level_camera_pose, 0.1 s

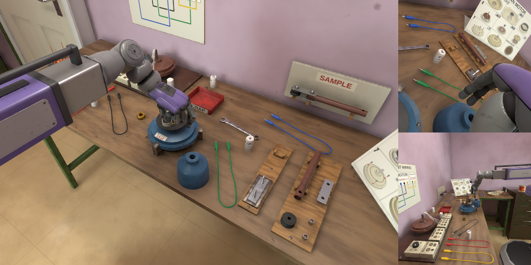R -68 526 585, 0 100 0, 97 0 -22, 50, tips 15 15 122, 23 80 123, 6 80 123, -9 30 75, -18 31 68. Camera 696, -1 70 71, 100 1 0
R483631396500600500597500478050t500500500i500500500m500500500r500500500l500500500

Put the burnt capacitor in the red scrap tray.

R477627407500600500590500456050t500499500r500501502l500500501
